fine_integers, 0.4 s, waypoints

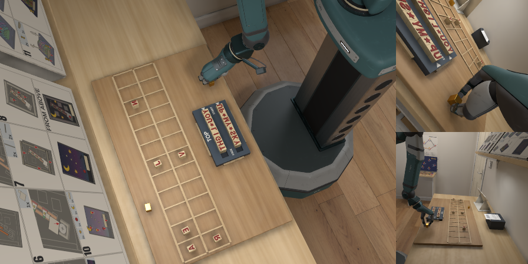R 437 -75 38, 3 -24 -97, 99 11 0, 5, tips 15 30 125, 16 57 125, 6 44 71. Base. Camera 753 526 1206, -17 -35 -92, -92 38 2
43679,-7486,3826,19703,21937,-2354,537,1508,3022,12462,1620,5749,12527,637,4369,7137,0,0,0

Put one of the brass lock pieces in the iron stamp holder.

43661,-7476,3566,13802,22348,-4011,0,1496,3372,12470,1662,5456,12439,632,4361,7116,9,0,1
